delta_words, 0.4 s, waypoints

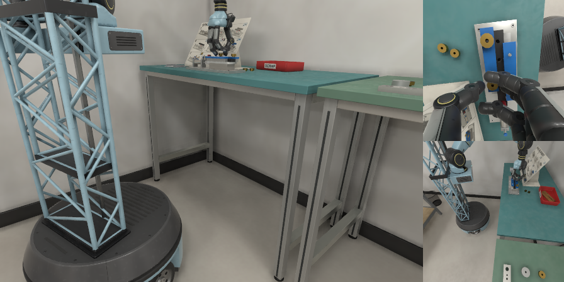R 44 6 1301, 1 100 -1, -86 0 -51, 32, tips 0 -30 176, 30 -9 161, 0 25 178, -30 -18 150. Base. Camera 951, 0 35 94, 100 -1 0

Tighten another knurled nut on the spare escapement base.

R up 3 away 1 ccw 37 open 1t500501499i500500500m500501500r500500500 B500500500
